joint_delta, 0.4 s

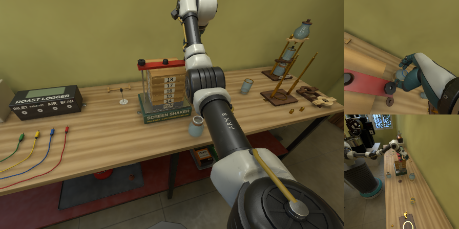R joints 85 36 40 5 -85 3, 593 -632 305, 0 0 -100, 81 -58 0, 41, tips 17 23 123, 24 79 125, 7 79 125, -10 40 66, -21 39 60. Torso joints 279. Base. Head -42 40. Camera 100 -63 601, 51 -51 -69, -67 -74 6

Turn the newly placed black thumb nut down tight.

R505499498497498497508t497492501i500500500m500500500r500500500l500500500 B500500500
